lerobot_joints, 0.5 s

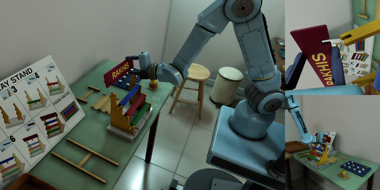R joints -32 29 -19 135 32 -64 -64, 586 106 219, 96 2 -27, -27 7 -96, 51. Torso joints 495. Base. Camera 254 840 711, 27 -75 -61, -91 -41 9
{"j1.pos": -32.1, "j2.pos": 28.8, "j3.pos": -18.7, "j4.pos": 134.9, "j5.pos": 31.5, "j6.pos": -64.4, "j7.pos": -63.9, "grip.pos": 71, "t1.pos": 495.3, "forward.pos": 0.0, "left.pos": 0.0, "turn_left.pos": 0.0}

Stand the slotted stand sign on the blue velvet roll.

{"j1.pos": -34.8, "j2.pos": 38.1, "j3.pos": -19.2, "j4.pos": 139.1, "j5.pos": 50.0, "j6.pos": -98.0, "j7.pos": -50.3, "grip.pos": 57, "t1.pos": 495.3, "forward.pos": 0.0, "left.pos": 0.0, "turn_left.pos": 0.0}
